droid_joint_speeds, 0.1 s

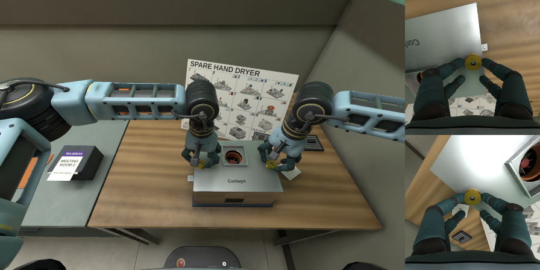R joints 107 64 -109 127 -86 83 -165, 383 -220 961, 0 0 -100, 69 72 -1, 27, tips 18 -21 132, 19 22 131, -19 22 131, -19 -22 131. L joints 93 20 -94 106 -88 87 165, 388 4 960, 0 0 -100, 19 98 0, 28, tips 19 22 131, 19 -22 131, -19 -22 131, -19 21 131. Torso joints 697. Base. Camera 130 -1 1391, 63 1 -77, 1 -100 0

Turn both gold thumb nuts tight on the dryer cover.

[0.10, 0.12, -0.14, 0.14, -0.02, -0.05, 2.05, 0.79, -0.003, 0.013, 0.001, 0.000, 0.000, 0.000, 0.000, 0.000, 0.000, 0.000, 0.000, 0.000, -0.04, -0.11, 0.00, -0.01, -0.04, 0.00, -1.94, 0.81, 0.000, 0.013, 0.001, 0.000, 0.018, 0.000, 0.000, 0.021, 0.000, 0.000, -0.016, 0.000, 0.012, 0.000, 0.000, 0.00]
